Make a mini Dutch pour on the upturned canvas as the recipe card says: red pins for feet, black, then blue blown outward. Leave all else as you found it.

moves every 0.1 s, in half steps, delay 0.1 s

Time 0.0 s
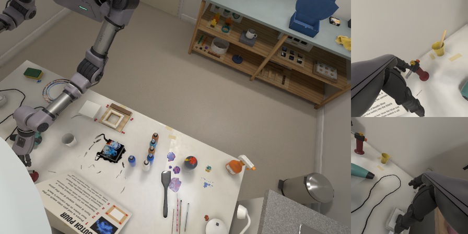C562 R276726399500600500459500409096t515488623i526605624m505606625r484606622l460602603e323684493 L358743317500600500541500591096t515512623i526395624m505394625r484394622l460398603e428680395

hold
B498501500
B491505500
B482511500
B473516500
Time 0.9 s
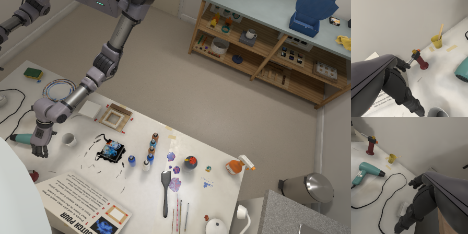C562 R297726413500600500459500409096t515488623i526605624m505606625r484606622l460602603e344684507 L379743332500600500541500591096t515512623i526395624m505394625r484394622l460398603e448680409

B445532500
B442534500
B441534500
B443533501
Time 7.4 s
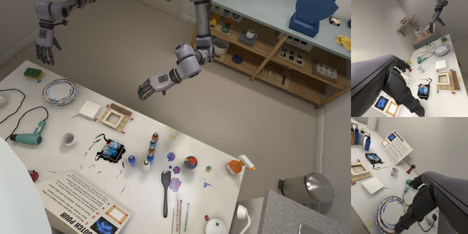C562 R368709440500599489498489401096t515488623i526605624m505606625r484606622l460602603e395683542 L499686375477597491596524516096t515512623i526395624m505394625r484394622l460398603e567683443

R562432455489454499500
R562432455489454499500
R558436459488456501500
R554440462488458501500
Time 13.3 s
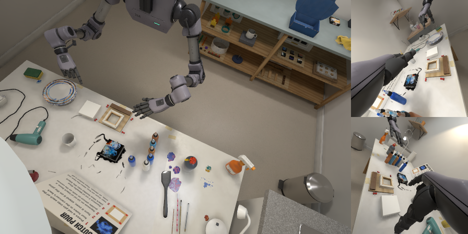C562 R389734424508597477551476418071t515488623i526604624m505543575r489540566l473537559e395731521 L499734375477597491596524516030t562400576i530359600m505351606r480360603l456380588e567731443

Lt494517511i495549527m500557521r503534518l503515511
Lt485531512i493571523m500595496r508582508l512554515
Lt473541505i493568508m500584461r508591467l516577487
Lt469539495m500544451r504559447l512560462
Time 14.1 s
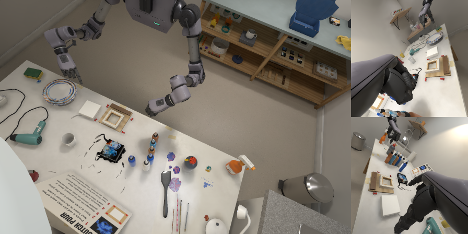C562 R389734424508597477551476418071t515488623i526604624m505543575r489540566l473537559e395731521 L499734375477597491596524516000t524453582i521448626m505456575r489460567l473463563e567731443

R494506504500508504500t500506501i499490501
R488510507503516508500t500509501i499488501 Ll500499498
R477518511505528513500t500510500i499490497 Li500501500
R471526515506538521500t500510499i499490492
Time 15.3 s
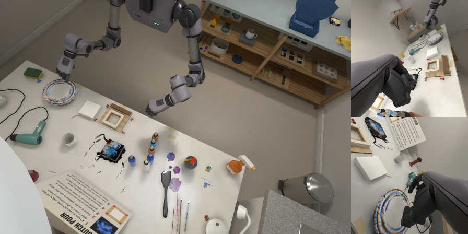C562 R369749434460592501481493402018t515523609i523568610m505543574r489540566l473537559e431743515 L499734375477597491596524516000t521456580i520453625m505456574r489460566l473462560e567731443

R462532515507546526500
R459534516509548527500t500501500
R460534514507548526500t500503500
R461534512507546526500t500504500
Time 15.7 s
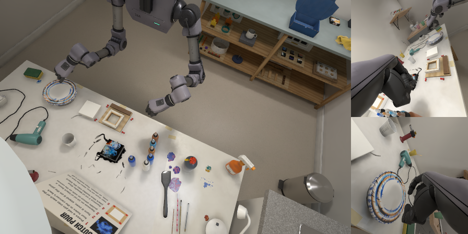C562 R359756439449583523450493414013t516525609i522564610m505543574r489540566l473537559e437743511 L499734375477597491596524516000t521456580i520453625m505456574r489460566l473462560e567731443

R461532512508544524500t500501499i500498499r500500499
R466526510506536521500i500501500
R476518508504526515500t500501500i500501500
R487512505503516508500
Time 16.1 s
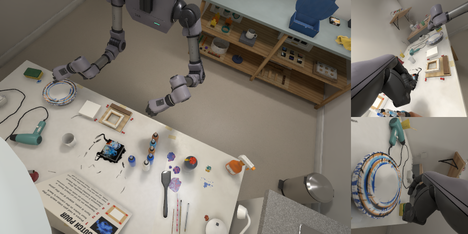C562 R352762442446573543428487432011t516527608i522564609m505543574r489540566l473537559e434741506 L499734375477597491596524516000t521456580i520453625m505456574r489460566l473462560e567731443

R495506502
R497500501501502503500r500500501
hold
R500502500500500500500
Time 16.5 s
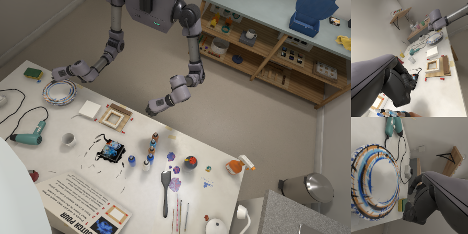C562 R350763443447571546425485436010t516529609i522564609m505543574r489540566l473537559e433741505 L499734375477597491596524516000t521456580i520453625m505456574r489460566l473462560e567731443

B501501501
B502508504
R501500498 B503519510
B505530516
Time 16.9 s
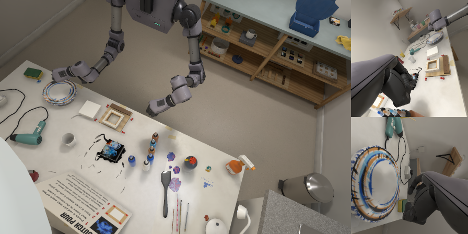C562 R353763439446571546426485435010t516529609i522564609m505543574r489540566l473537559e436741502 L503734373477597491595524518000t521456580i520453625m505456574r489460566l473462560e571731442

B507539521
B508548525
B509555529
B509560532
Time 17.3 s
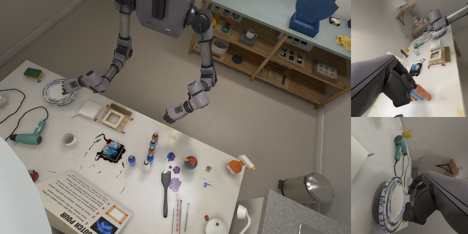C562 R377763417443571541431485429010t516529609i522564609m505543574r489540566l473537559e455741487 L531734363478597489594524525000t521456580i520453625m505456574r489460566l473462560e593731437

B510563534
B510565535
B510564534
B510563533
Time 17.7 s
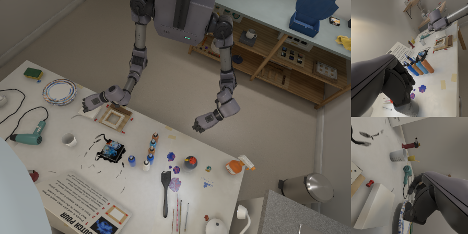C562 R412763390439571535438485423010t516529609i522564609m505543574r489540566l473537559e482741468 L571734352479597487591524534000t521456580i520453625m505456574r489460566l473462560e625731432

B509558531
B508552528
B507542523
B506533518
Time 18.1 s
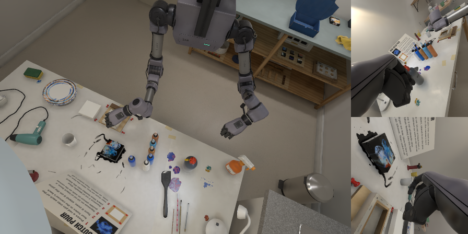C562 R444763370436571530445485418010t516529609i522564609m505543574r489540566l473537559e506741454 L605734347480597485587524542000t521456580i520453625m505456574r489460566l473462560e651731431

B504524513
B502514507
hold
hold
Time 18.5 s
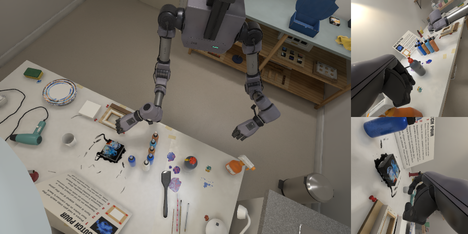C562 R454763365435571528447485416010t516529609i522564609m505543574r489540566l473537559e513741450 L615734346481597484586524544000t521456580i520453625m505456574r489460566l473462560e659731431

hold
hold
hold
hold
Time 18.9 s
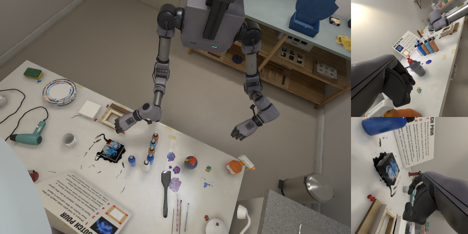C562 R453763366435571528447485416010t516529609i522564609m505543574r489540566l473537559e513741451 L614734346481597484586524544000t521456580i520453625m505456574r489460566l473462560e659731431

hold
R500510500
R502524501
R502542501
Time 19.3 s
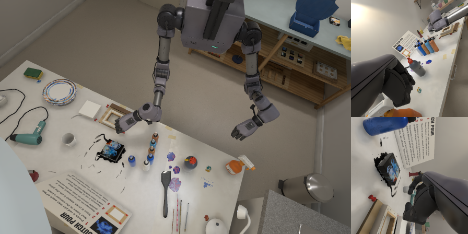C562 R453765366435571528447485416010t516529609i522564609m505543574r489540566l473537559e513741451 L614734346481597484586524544000t521456580i520453625m505456574r489460566l473462560e659731431

R502558501
R502564501
R501562503
R501548503
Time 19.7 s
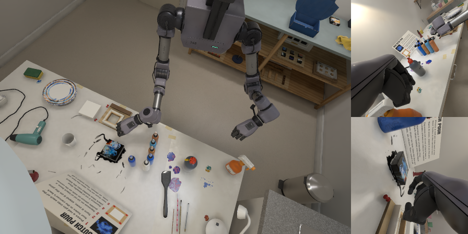C562 R453778366435571528447485416010t516529609i522564609m505543574r489540566l473537559e512741452 L614734346481597484586524544000t521456580i520453625m505456574r489460566l473462560e659731431

R502532501
R500514500
R500504500
hold
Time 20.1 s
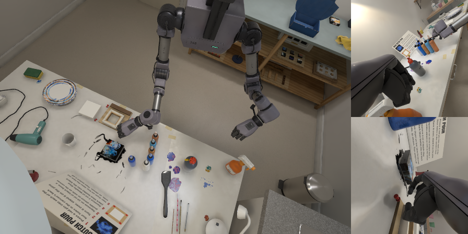C562 R453783366435571528447485416010t516529609i522564609m505543574r489540566l473537559e512741452 L614734346481597484586524544000t521456580i520453625m505456574r489460566l473462560e659731431

hold
R501510498
R501518498
R501524498500502500500
R501528498
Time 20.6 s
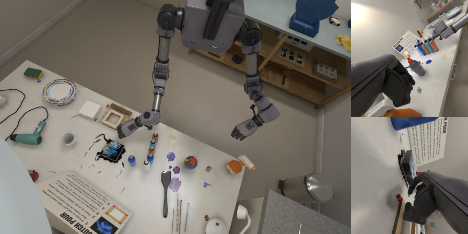C562 R453785366435571528447485416010t516529609i522564609m505543574r489540566l473537559e512741451 L614734346481597485586524544000t521456580i520453625m505456574r489460566l473462560e659731431

R501522498
R500514500
hold
hold
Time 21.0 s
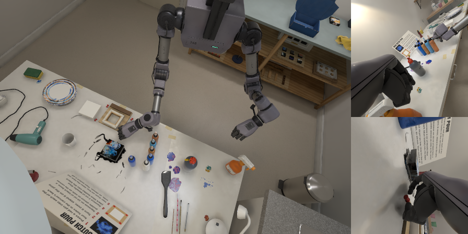C562 R453790366435571529447485417010t516529609i522564609m505543574r489540566l473537559e511741450 L614734346481597485586524544000t521456580i520453625m505456574r489460566l473462560e659731431

hold
R502502501
R502506501
R500510500
R500510500
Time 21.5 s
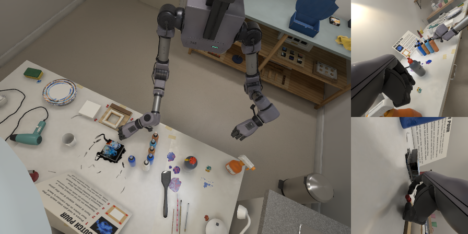C562 R454790366435571529447485417010t515529608i522564609m505543574r489540566l473537559e511741450 L614734346481597485586524544000t521456580i520453625m505456574r489460566l473462560e659731431

R500500500
R501498503
hold
hold
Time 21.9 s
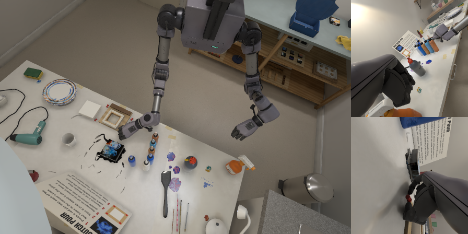C562 R454790366435571529447485417010t515529608i522564609m505543574r489540566l473537559e511741450 L614734346481597485586524544000t521456580i520453625m505456574r489460566l473462560e659731431

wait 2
Rt500502500i500498500
Rt500504500i500495500
Rt500504500
Rt500503500i500495500
Rt500503500i500495500
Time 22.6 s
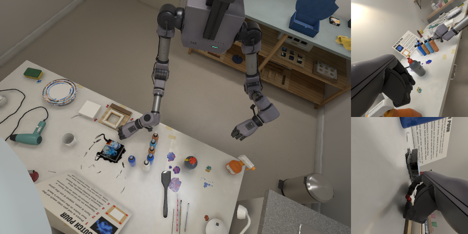C562 R454790366435571529447485417004t515532609i522560609m505543574r489540566l473537559e511741450 L614734346481597484586524544000t521456580i520453625m505456574r489460566l473462560e659731431

Ri500495500
Rt500503500i500495500
Rt500499500i500499500
R499502502t501502498i500498498m500500499r500500499
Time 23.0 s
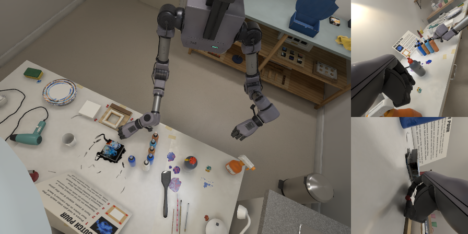C562 R454790366435571529447485417001t515534609i522555610m505543574r489540566l473537559e511741450 L614734346481597484586524544000t521456580i520453625m505456574r489460566l473462560e659731431

R499504502t501505497i500495497m500500497r500500497l500500498
Rt501507496i500494496
R500502500m500500497r500500497l500500497
Rt501508497m500500497r500500497
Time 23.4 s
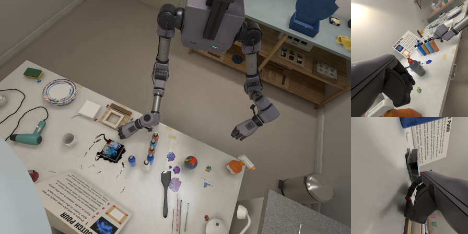C562 R453790366435571529447485417001t515534608i522555609m505543572r489540564l473537558e511741450 L614734346481597484586524544000t521456580i520453625m505456574r489460566l473462560e659731431

Rm500500497r500500497l500500498
Rm500500497r500500497l500500498
hold
Rm500500497r500501497l500501498
